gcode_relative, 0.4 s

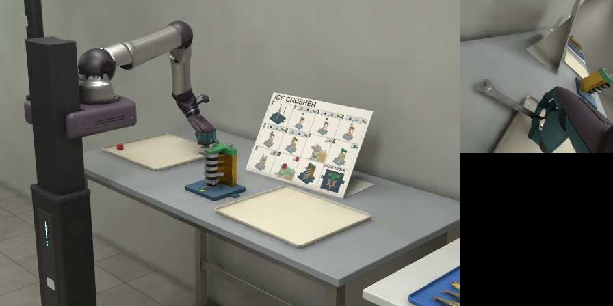R 588 79 21, 0 -1 -100, 5 -100 1, 1, tips 18 34 107, 19 55 107, 7 45 63, -10 43 56, -22 42 51. Base. Camera -1142 -1862 813, 66 69 -30, 72 -69 0

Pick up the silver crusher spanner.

G91 G1 X-1.0 Y9.1 Z-4.2 A-0.1 B0.1 C-0.2 S0.0
